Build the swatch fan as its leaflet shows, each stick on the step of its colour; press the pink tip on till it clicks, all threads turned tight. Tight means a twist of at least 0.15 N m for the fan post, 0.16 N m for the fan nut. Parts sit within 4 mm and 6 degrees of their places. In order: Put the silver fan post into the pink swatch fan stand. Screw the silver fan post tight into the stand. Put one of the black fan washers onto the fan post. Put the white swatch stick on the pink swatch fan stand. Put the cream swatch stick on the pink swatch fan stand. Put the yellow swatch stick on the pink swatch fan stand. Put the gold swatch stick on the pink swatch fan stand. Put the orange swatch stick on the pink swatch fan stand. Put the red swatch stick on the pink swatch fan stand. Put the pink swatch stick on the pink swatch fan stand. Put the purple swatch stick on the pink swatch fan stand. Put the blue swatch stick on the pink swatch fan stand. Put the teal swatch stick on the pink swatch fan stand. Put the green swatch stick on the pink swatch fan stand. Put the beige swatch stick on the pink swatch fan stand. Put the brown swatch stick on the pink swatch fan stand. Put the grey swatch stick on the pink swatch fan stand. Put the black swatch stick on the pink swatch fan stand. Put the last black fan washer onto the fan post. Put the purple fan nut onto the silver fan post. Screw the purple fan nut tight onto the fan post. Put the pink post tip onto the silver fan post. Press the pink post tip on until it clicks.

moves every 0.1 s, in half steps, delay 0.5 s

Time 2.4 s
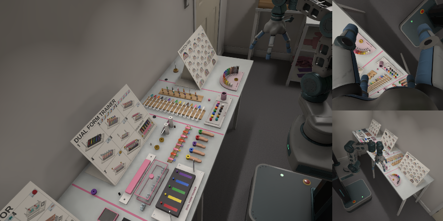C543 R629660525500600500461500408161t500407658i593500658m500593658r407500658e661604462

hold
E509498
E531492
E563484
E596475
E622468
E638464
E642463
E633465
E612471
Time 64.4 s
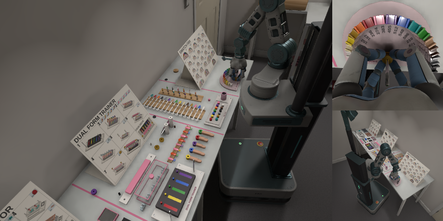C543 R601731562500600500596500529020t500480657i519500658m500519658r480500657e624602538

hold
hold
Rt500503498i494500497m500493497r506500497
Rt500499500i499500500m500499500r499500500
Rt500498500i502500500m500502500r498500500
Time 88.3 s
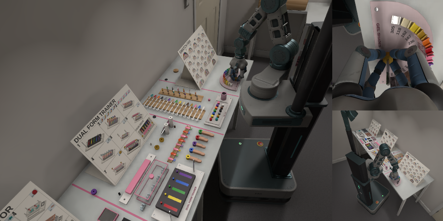C543 R601731562500600500470500595021t500481657i520500658m500520657r481500657e625603537

R500500500500512500500
R500500500500512500500
R500500500500498500500
hold
hold
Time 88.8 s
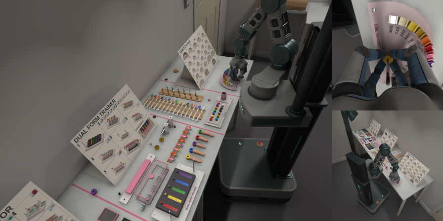C543 R601731562500600500477500597020t500481656i519500657m500520657r481500657e625603537

hold
hold
Rt500506497i487500494m500488494r512500494
Rt500502499i496500498m500497498r504500498
Rt500499500i501500500m500501500r499500500
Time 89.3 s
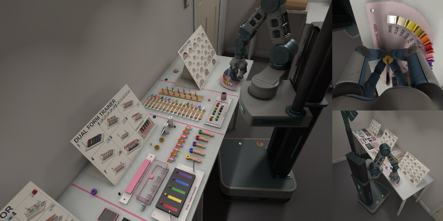C543 R601731562500600500477500597021t500481657i520500657m500521657r480500657e625603537

Rt500497500i503500500m500503500r497500500
Rt500495500i506500500m500505500r494500500
Rt500493500i507500500m500506500r493500500
Rt500495501i505500500m500504500r495500500
hold
R500498500
R500490500
R500476500
R500458500
R500442500
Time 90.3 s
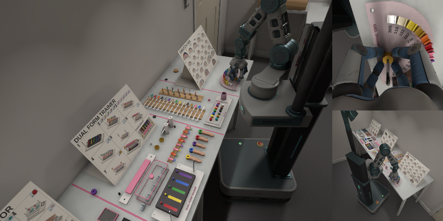C543 R601731562500600500478500597034t500473657i527500658m500527657r473500657e625603537

R500436500
R500438500498500499500
R500448500
R500460500
R500474500
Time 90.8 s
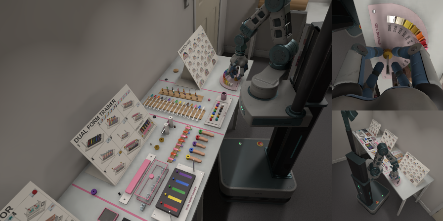C543 R601725562500600500478500597035t500473658i527500657m500527657r473500657e629601534

R499484502
hold
R500498500
hold
hold
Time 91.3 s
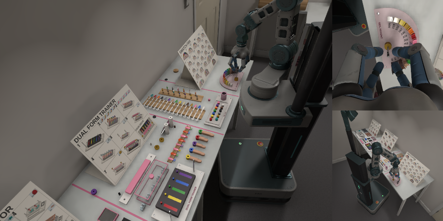C543 R601711562500600500478500597035t500473658i527500657m500527657r473500657e638597524

R489498495t500507500i493500500m500494500r507500500e489486509
R474494489500498500500t500512500i488500500m500489500r512500500
R451488480500496500500t500508500i491500500m500492500r508500500
R431484469500496500500t500504498i494500497m500494498r506500497
R413478464502494501500t500502500i497500500m500497500r503500500
R404478459500494500500t500504499i494500498m500495498r506500498
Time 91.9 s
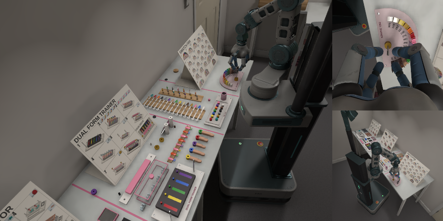C543 R601709562500600500478500597035t500473658i527500657m500527657r473500657e639597523

R398478460500494500500t500508497i489500495m500490495r511500495
R398478460500492500500t500501500i500500501m500499501r500500501
R398480460503492500500t500502499i498500499m500498499r502500499
R396482461506494499500t500497502i504500503m500503503r496500503
R393484464507494497500
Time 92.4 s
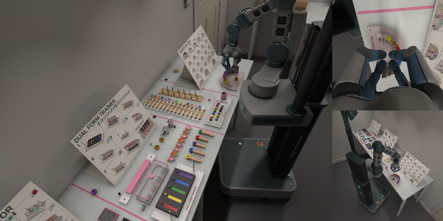C543 R584705554500600500474500596015t500483657i516500657m500517656r484500656e634595525

R394484467508494499500e418516499
R393488471508494499500
R396490474510492497500
R389494481512492496500
R388498485512494496500
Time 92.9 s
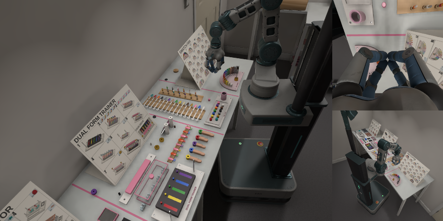C543 R556700544501600503468497595009t500486657i513500656m500514656r487500656e617596529

R390500494511494498500
R388504502511494498500
R390510513512494496500
R394512526512494496500
R399514544512494496500
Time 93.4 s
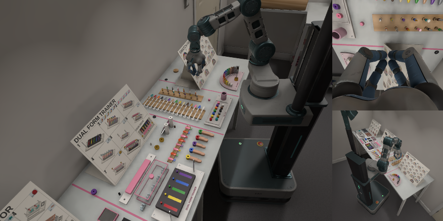C543 R525697537505599513461490592012t500485658i515500658m500516658r485500657e586602527

R409518561511496498500
R423524575508496499500
R441528588508496499500
R460532599508496499500e444550527
R478538604
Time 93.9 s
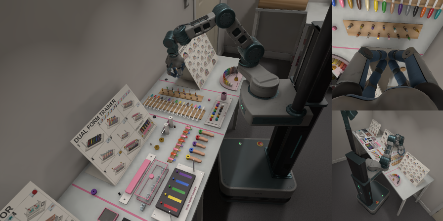C543 R496699541508597523456483588012t500485658i515500658m500516658r485500657e556612522

R496544607504498501500
R507546605
R513546590502498501500
R516546575
R515544555
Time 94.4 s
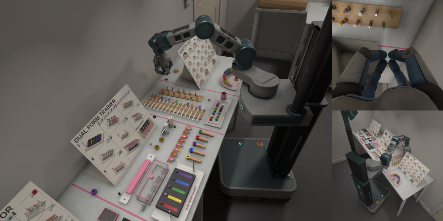C543 R481706561510595528453479586012t500485658i515500658m500516658r485500657e540622525

R512540535
R505530518
R501520508
hold
hold
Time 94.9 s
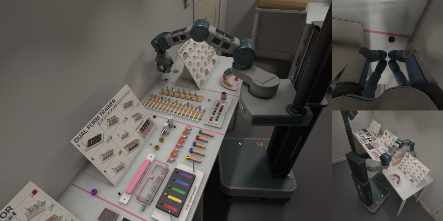C543 R483718584510595529453479585012t500485658i515500658m500516658r485500657e536631537

hold
R500502500
R499506504
R498508506
R497510508
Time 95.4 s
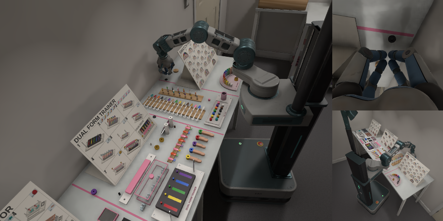C543 R484724588509595530453478585012t500485658i515500658m500516658r485500657e536635541

R497510508
R498508506
R498508506
R498508506
R499510504
R499512502
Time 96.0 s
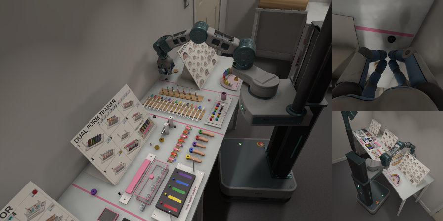C543 R484726589509595530453478585012t500485658i515500658m500516658r485500657e536636541

R500512500
R500510500
R501510498
R500512500
R500512500
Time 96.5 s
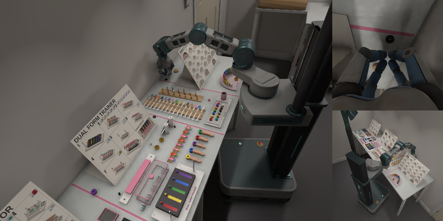C543 R483728590509595530453478585012t500485658i515500658m500516658r485500657e535638542

R500510500
R500506500
R500504500
hold
R500502500
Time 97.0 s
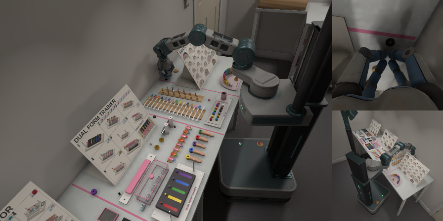C543 R483732590509595530453478585012t500485658i515500658m500516658r485500657e534640542

R500502500
R500502500
R500504500
hold
R500506500
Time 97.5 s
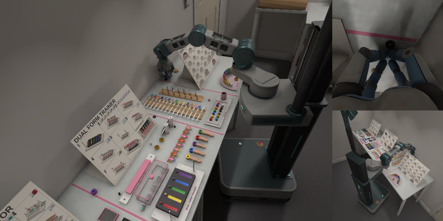C543 R483733590509595530453478585012t500485658i515500658m500516658r485500657e534641542

R500500500i501500500
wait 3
Rt500499500
hold
R501500498
R501500496500498500500
R497500493
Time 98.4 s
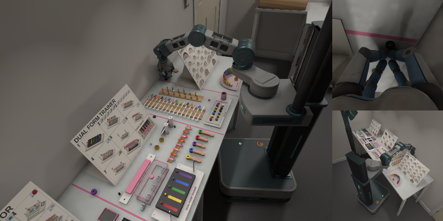C543 R483733590509595530453478585012t500485657i515500657m500516658r485500657e534641543

R494500488498498499500
R491500481497496500500
R492500477497490500500
R492500473497486500500
R489500468494482501500
R486500464493476503500
R488500465492474501500
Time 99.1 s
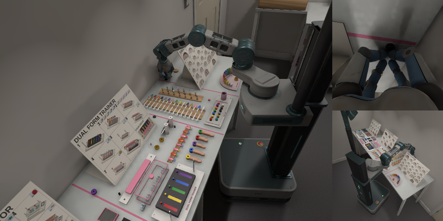C543 R482733588509595529451479584012t500484657i515500657m500516658r485500657e534640541

R491500467493476500500
R490500466493478500500
R491500467494480501500
R493500471494486501500
R497500476497492500500
